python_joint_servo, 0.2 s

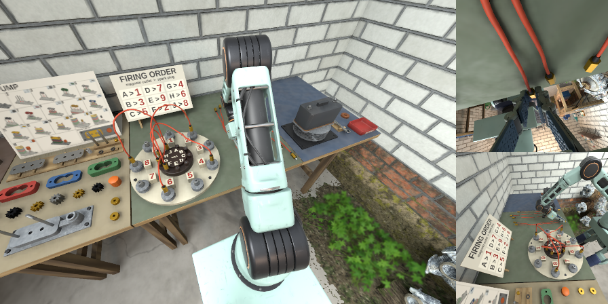R joints 13 47 -2 92 -10 91 -10, 338 -137 34, -78 0 -63, 0 -100 0, 16. Torso joints 307. Base. Camera -8 105 589, 60 -25 -76, -38 -92 0
arm.servo_j([0.224, 0.825, -0.042, 1.601, -0.176, 1.590, -0.182])
arm.gripper.move(0.016)
torso.move(0.307)
base.move(0.000, 0.000, 0.000)

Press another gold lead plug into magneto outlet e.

arm.servo_j([0.187, 0.723, -0.019, 1.629, -0.211, 1.589, -0.217])
arm.gripper.move(0.000)
